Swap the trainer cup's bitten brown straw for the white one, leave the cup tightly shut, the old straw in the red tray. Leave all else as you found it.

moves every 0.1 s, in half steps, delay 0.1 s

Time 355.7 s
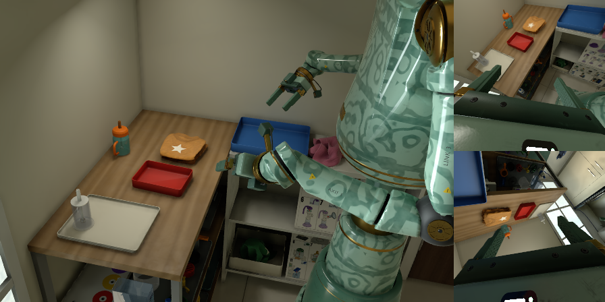C532 R551665595436561453537471412110e630607570 L515647467467561572593532516110e598616395

hold
B502499501
B506496503
B511492506
B517488509
B522484511
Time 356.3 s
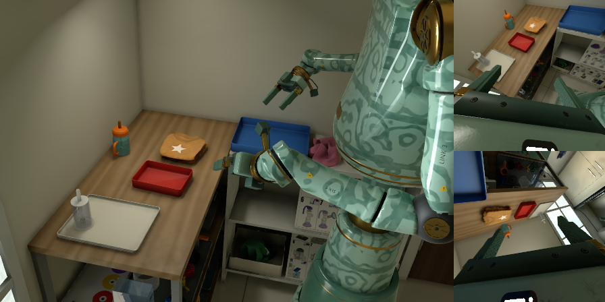C532 R545665598437561452539471412110e624607574 L511647469465561571593532518110e596616399

B526481513
B530479516
B533477517
R498500500 L498500500 B535475518
B536475518
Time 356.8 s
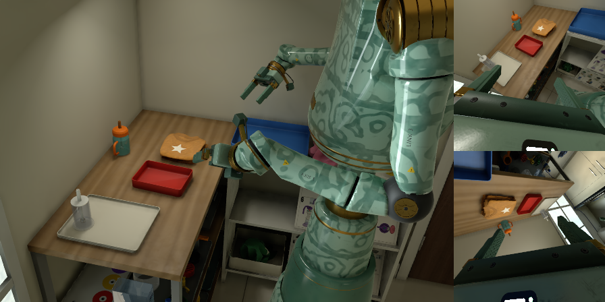C532 R523665608440561448544471415110e604607589 L497647478461561569592532523110e585616412

B536475519
B534476518
B532477517
B528480515
B525482513
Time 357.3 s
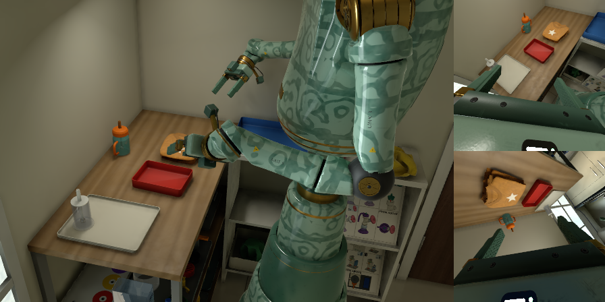C532 R500665617443561445549471418110e584607601 L482647485457561567590532529110e575616424

B521485510
B516489508
B510493505
hold
hold
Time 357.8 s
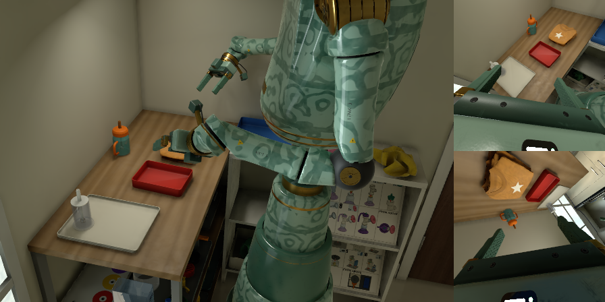C532 R487665622445561443552471419110e570607610 L474647489455561565589532531110e568616432

hold
hold
hold
R490496496506492504500 L500500500489512513500
R482488493516484507500 L504500498473528529500
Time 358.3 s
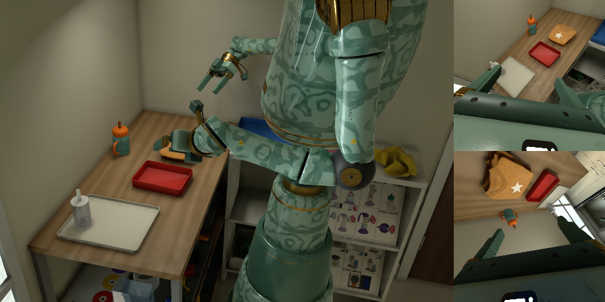C532 R488665621445561443552471420110e570607609 L474647489455561565589533530110e568616431

R472482489524476511500 L506500498460542544500
R465482487529470513500 L506500498452550552500
R459480486531466515500 L506498498448554556500
R459478488531466517500 L506498498448556556500
R461478488531466517500 L508498498448556554500
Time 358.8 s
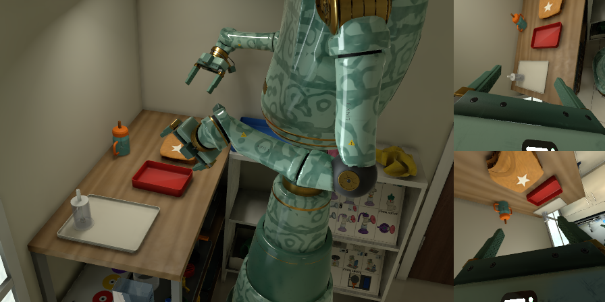C532 R478660618453570446576501435110e564606612 L476647488453566558560573466110e565614421

R463480488531466517500 L508498498448556554500
R463480488529468517500e470500499 L506498498448556554500
R462480490529468515500e468502499 L506498498446556554500
R459480488531468515500e470500501 L506498498446554554500
R462478490531468517500e472498501 L504498498446556552500
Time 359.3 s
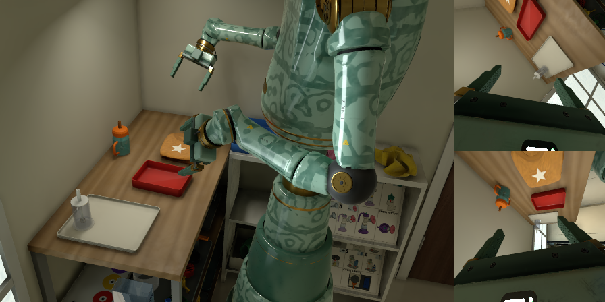C532 R468655615458577452589525462110e557606612 L477647487447567551497559419110e562610412

R462478490531466517500 L506496498446556552500
R462480490531466517500 L506496498446556552500
R462480490531468517500 L506498500446556552500
R461478488531468517475 L506498500444554552475
R461478488531468517500 L506496500442554553500
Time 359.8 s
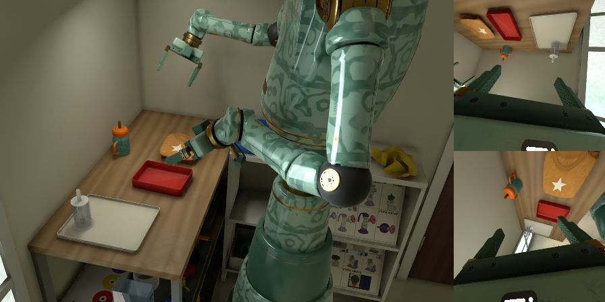C532 R457649612459583463589545502109e550605613 L479647487440564548436497423110e556605404

R462478490531468517500 L506496500442554553500
R462478492531468515500 L506496498444554550500
R460480492533468515500 L508496500442554551500
R460480490533468515500 L506496500442554553500
R462478490533470515500 L506496500442554553500
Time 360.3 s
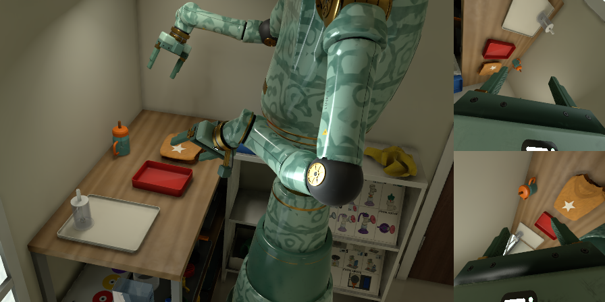C532 R446644610457587475576550543085e542603612 L480646487433558547428433481085e549600398

R462476492533470517500 L508496500440552551500
R460476490533470517500 L508496502440552551500
R460478490533470515500 L508496502440552553500
R460478490533470515500 L508496502440552553500
R462478492535470515500 L508498500440552551500
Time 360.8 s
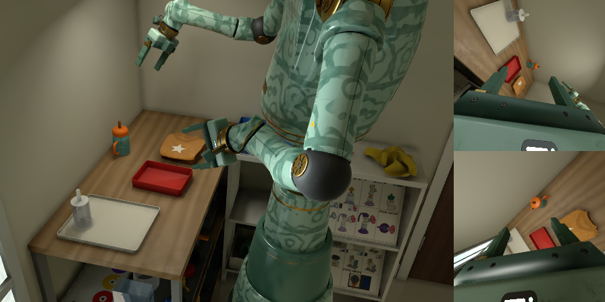C532 R435638607450586489552540576085e535602612 L482645487431551551477418552085e542594394

R462478492535472513500 L508498500440552551500e464474490
R462476490535472513500 L508496502440552553500e464474492
R460476490535472515500 L508496502440552553500e466476493
R462478492535474515500 L510498502444550550500e470478493
R466480491532478511500 L510498502450546546500
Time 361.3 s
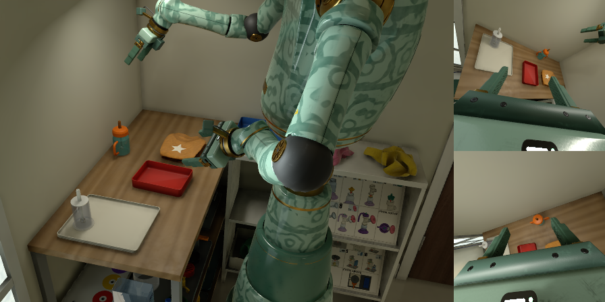C532 R423632605440580503522513597085e527599610 L485644487433547557549470582085e532587391

R474482493524484509500 L508498502460536536500
R482488495516488507500 L506500502471526525500
R492494498508494504500 L502500500487514513500
L500498500496504504500
R502500500500500500500
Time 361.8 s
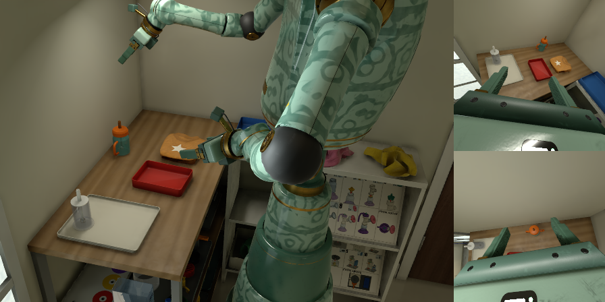C532 R419629604436577508512500599085e524598610 L486644487436547560568500573085e528584390

hold
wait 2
R500502500 L502502500
R500508500e500510496 L502510500e508512500
R500518500e500522494 L500518500e512526499
R502528500e500534496 L500528500e514536497
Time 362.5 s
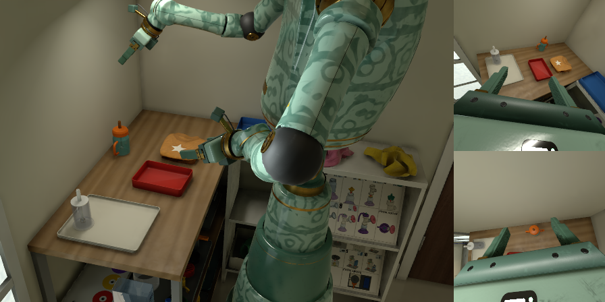C532 R419631604436577508512500599085e524600609 L486646487436547560568500573085e530587390

R500536500e500540498 L500536500e512544497
R500546500e500544500 L500546500e512550499
R500552500e500546498 L500552500e514554501
R500550500e500544498 L500548500e510550502
R502544500e500544500 L502544500e506546500
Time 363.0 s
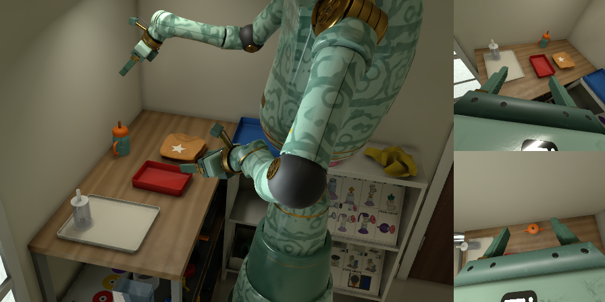C532 R419643604436577508512500599085e525612609 L486658487436547560568500573085e533600391

R500538500e500542500 L502540500e506544498
R500536500e498540500 L502536500e506542498
R500538500e498540500 L500538500e504542498
R502538500e498542502 L500538500e502542498
R500540500e498544502 L500540500e504544498
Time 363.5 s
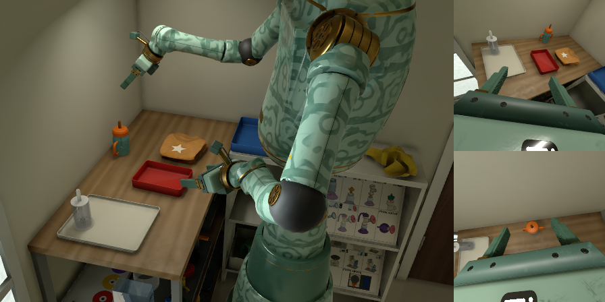C532 R419654604436577508512500599085e525624609 L486669487436547560568500573085e534612390

R500540500e498544502 L500540500e504544498
R500540500e498544500 L500540500e504544498
R502542500e498544500 L502542500e504546500
R502540500e498544502 L502540500e504544498
R500540500e498542502 L500540500e502544498
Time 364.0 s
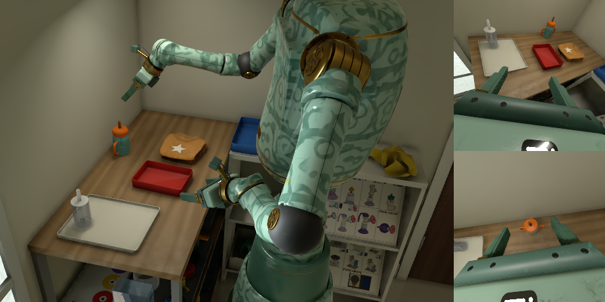C532 R419665604436577508512500599085e524636609 L486680487436547560568500573085e535624390

R500542500e498544502 L500540498e502544498
R500542500e498544500 L500542500e504546500
R502540500e498544502 L500542500e504544500
R502540498e498542502 L500540500e502544500
R500540500e498542502 L500538500e502542498
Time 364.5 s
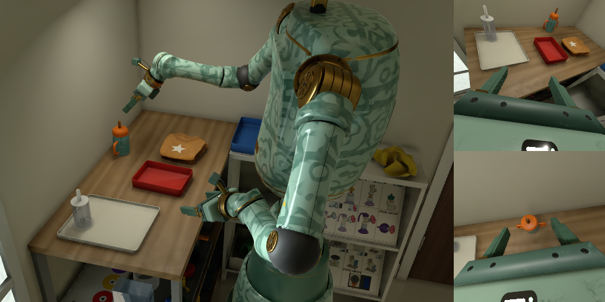C532 R419676604436577508512500599085e524645610 L486690487436547560568500573085e536634390

R500538500e498542502 L500538500e504542498
R500536500e498542502 L500538500e504542498
R502536500e498542504 L502534500e504544498
R500526500e496542506 L500526500e504540496
R500514500e496528504 L500516500e504528496
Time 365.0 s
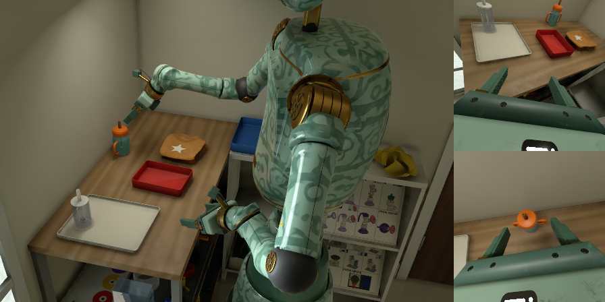C532 R419686604436577508512500599085e524657610 L486701487436547560568500573085e537646389

Re498512502 L502508500e504514500
hold
hold
hold
hold
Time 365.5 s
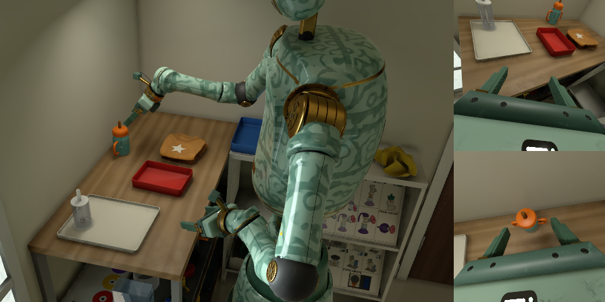C532 R419688604436576508512500599085e523660611 L486703487436547560568500573085e537649389

R486524495
R472546489500500500491 L500500500
R462554492
R460554498
R462546502
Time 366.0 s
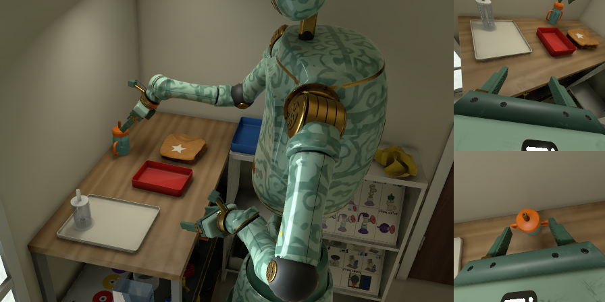C532 R413696602436577508512500599076e520661607 L486703487436547560568500573085e537649389

R470534503
R484518501
hold
hold
R502500502502500500464
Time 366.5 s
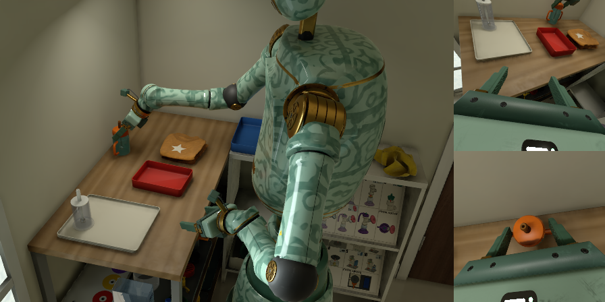C532 R407704602436577508512500599076e514660603 L486703487436547560568500573085e537649389

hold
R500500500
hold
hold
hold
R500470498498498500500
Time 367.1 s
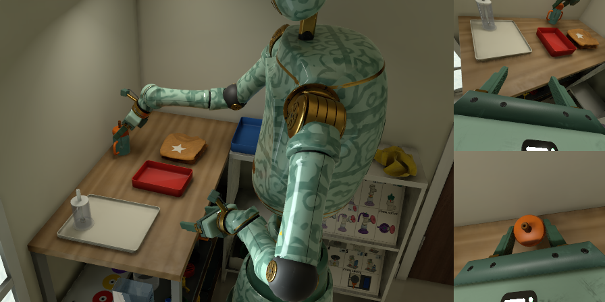C532 R407704603436577508512499599057e514660603 L486703487436547560568500573085e537649389

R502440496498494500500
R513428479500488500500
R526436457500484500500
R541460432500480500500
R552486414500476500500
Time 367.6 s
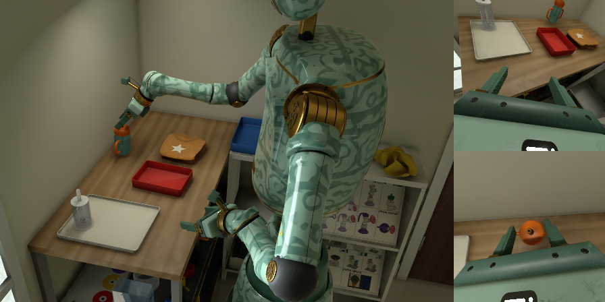C532 R412689594436577501500500600049e517660607 L486703487436547560568500573085e537649389

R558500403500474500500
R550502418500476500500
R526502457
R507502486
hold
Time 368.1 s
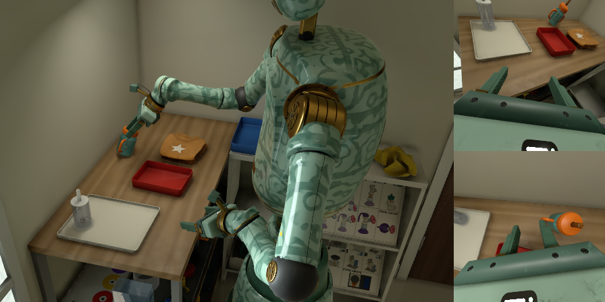C532 R421689578436576491485499599040e523663606 L486703487436547560568500573085e537649389

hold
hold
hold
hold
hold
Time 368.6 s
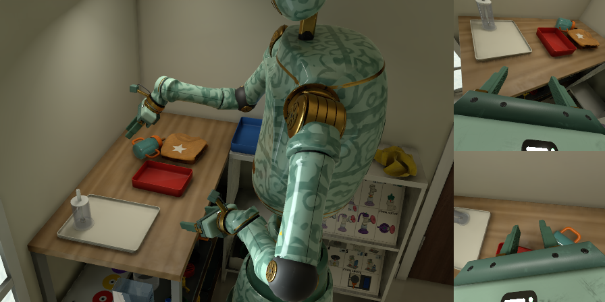C532 R421689578436577491485500599040e523663606 L486703487436547560568500573085e537649389

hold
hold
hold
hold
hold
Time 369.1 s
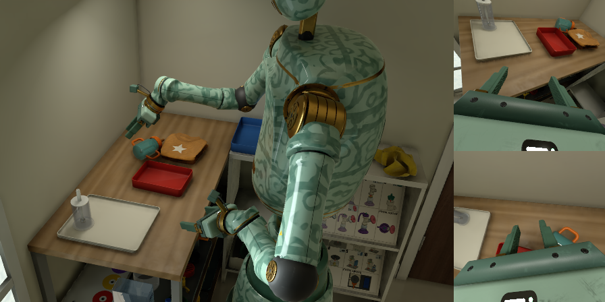C532 R421689578436577491485500599040e523663606 L486703487436547560568500573085e537649389

hold
hold
R524494509486498493500
R551488520469498483500
R577482531455502470500
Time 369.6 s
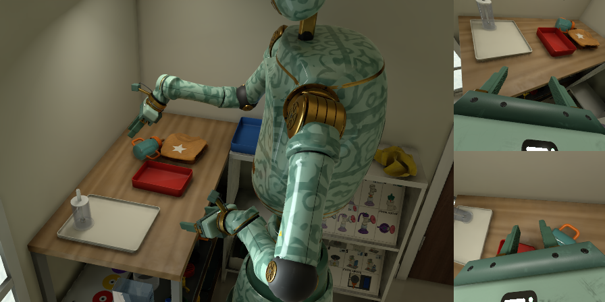C532 R427688580441579482485511598040e526662611 L486703487436547560568500573085e537649389

R596480540446508456500
R596482546446520444500
R588488548447534436500
R572498549453550432500
R554508550461560432538
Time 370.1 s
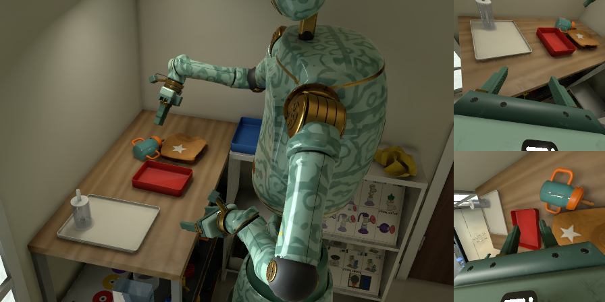C532 R448684590469583454519552583040e535652626 L486703487436547560568500573085e537649389

R536518548467568433500
R518526547471574437500e501476518
R502532544476578445500e498490506
R492538542478582449500e498496502
R482544541480586455500e498502498
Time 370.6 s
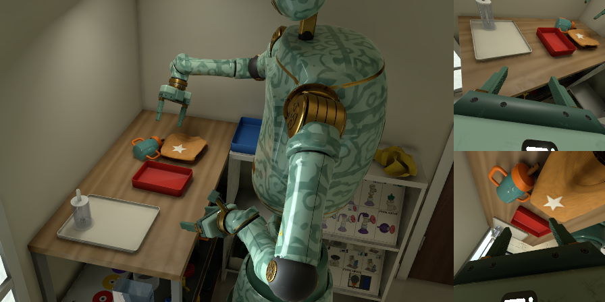C532 R454691603482582445588539528078e536643633 L486703487436547560568500573085e537649389

R474546539482588461500e498508494
R472544539482586465500e498512490
R472542537483580471500
R475534529487564481500
R483524519493544488500
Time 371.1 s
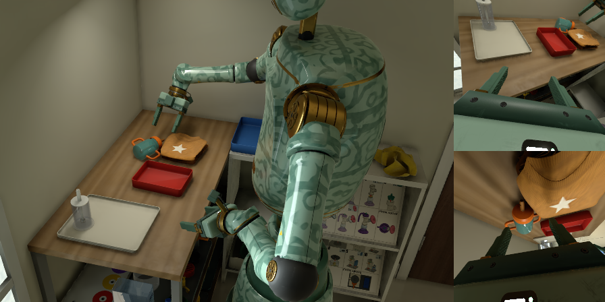C532 R447703613468581450587504451078e535645631 L486703487436547560568500573085e537649389

R492512508498522494500
hold
hold
R500498500
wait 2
R487512487
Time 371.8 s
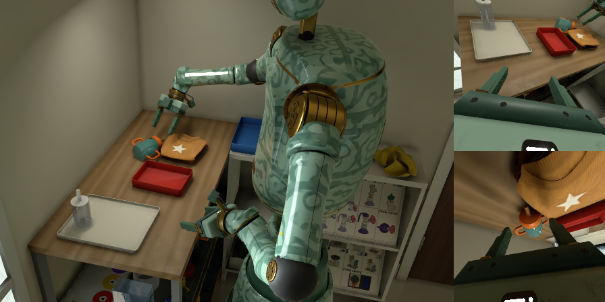C532 R446705615464581453579500439078e535646630 L486703487436547560568500573085e537649389

R475524475
R469530469
R471528471
R473520485500498500500
R476510501502494500500
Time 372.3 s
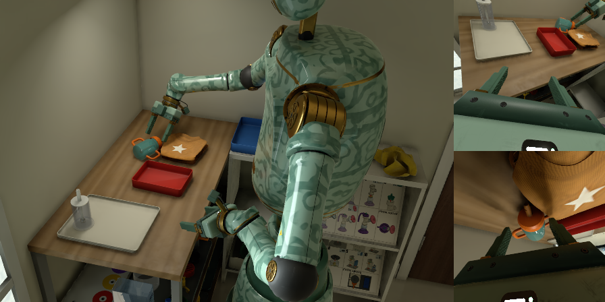C532 R439712609465581453580500440078e527651623 L486703487436547560568500573085e537649389

R480502511502490500500
R483500513500490502500
R483498513500492502500
R484500511500492500500
R490500506
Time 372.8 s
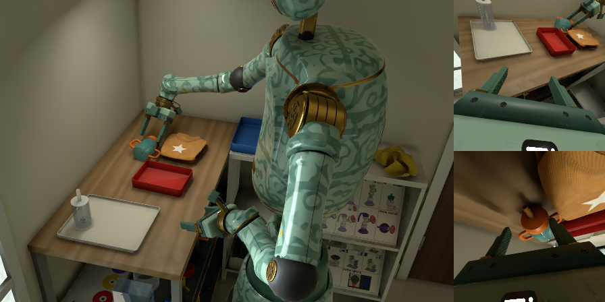C532 R434713611468581450584500446078e519650620 L486703487436547560568500573085e537649389

hold
hold
R502498500
hold
R502500498504490502500
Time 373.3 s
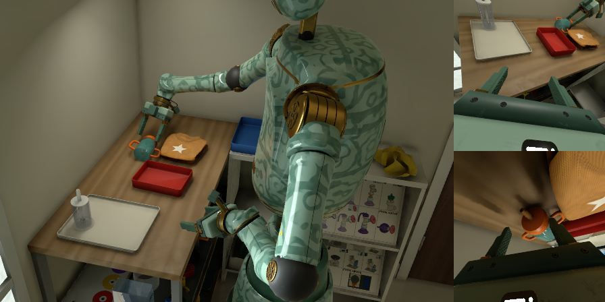C532 R433713612469581450585500448078e517649619 L486703487436547560568500573085e537649389

R504504490508474508500
R505506484510462510495
R507510484513460511500
R505516488510466510500
R506528494506478506500
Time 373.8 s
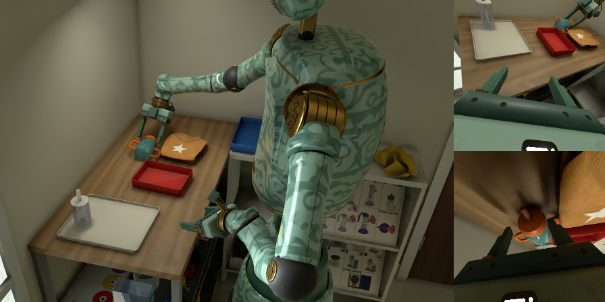C532 R434714609476583449595509470073e514649618 L486703487436547560568500573085e537649389

R502524498502490502467
R500512500
hold
hold
hold
hold
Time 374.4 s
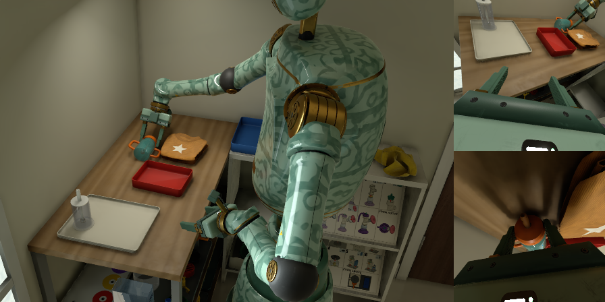C532 R434718608479583448597512481057e511649615 L486703487436547560568500573085e537649389

R502488500
R502460498
R502428496500500504500
R504414494498498506500
R509418476501488514500
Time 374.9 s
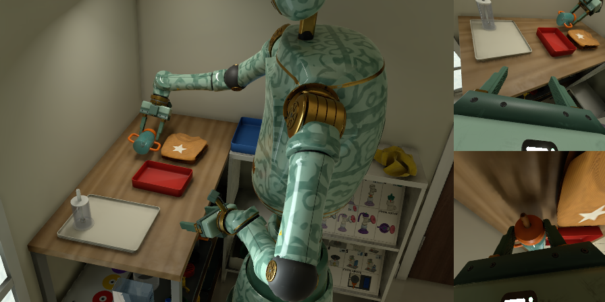C532 R435706608477583449597515481057e517648621 L486703487436547560568500573085e537649389

R518432445503474526500
R526446419506464536500
R532460405510460542500
R536470398512456546500e550528496
R536474398514454545500e543532486
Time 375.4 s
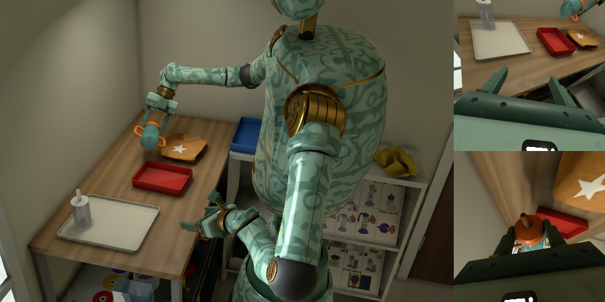C532 R441692587467579448588546515057e531651625 L486703487436547560568500573085e537649389

R534476396518452549500
R534480396522452551500
R536482396524450551500
R535484394526450553500
R535488394528450553500e518538459
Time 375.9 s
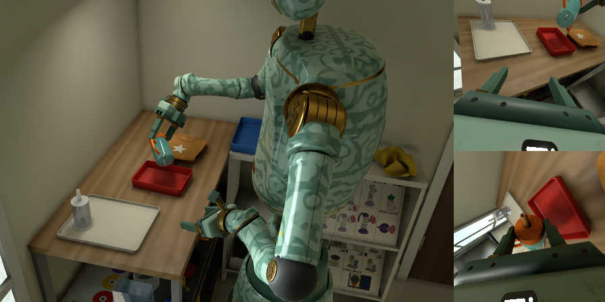C532 R449688562457573447547568556057e538657621 L486703487436547560568500573085e537649389

R536492396530452551500e516538455
R536494396530454551500e514536453
R536498396530456551500
R536500396532458549500
R538502396534460549500
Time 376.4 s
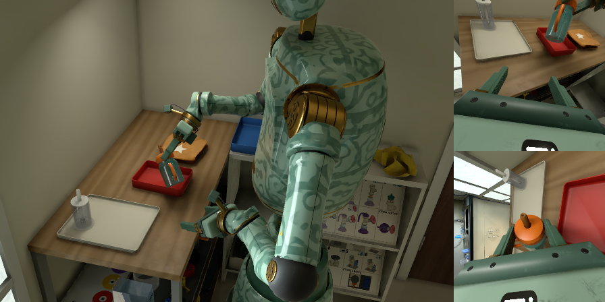C532 R458687533447565447484555582057e542667609 L486703487436547560568500573085e537649389

R536502398532462547500
R536502400530466545500
R534508402530470543500
R534518406530474539500
R525528431521482529500
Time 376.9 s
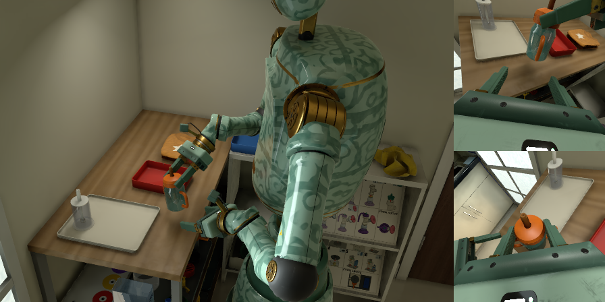C532 R468688505438557447442512581057e543674593 L486703487436547560568500573085e537649389

R513540469511492516500
R504536494502498506500
R500520502
hold
hold
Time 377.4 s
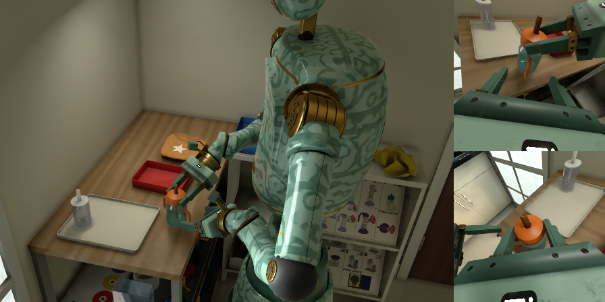C532 R470696499435555447437500578057e545676587 L486703487436547560568500573085e537649389

R500498502500500500500
R500508502
R500526500e496498506
R500534500
R500528500
